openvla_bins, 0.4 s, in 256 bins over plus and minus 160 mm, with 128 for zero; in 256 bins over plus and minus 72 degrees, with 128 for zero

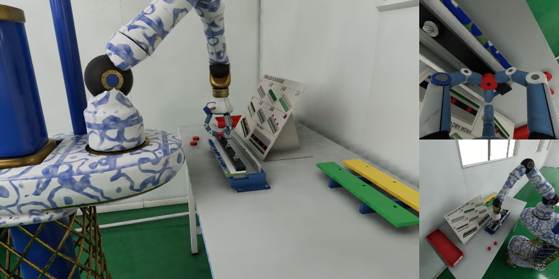R 46 -14 1124, 4 95 31, -44 -26 86, 24, tips 0 -21 132, 19 8 133, -15 8 132. Base. Camera 406, -4 -95 -30

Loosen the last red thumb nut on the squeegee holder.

126 128 128 124 43 101 16 128 128 128 128 128 128 128 128 128 128 128 128
